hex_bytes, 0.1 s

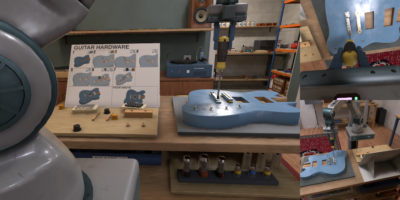R 238 20 612, 1 100 0, 99 -1 -14, 31. Camera 1134, -1 31 95, 100 2 0

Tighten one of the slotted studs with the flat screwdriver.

800800800800800800CD6
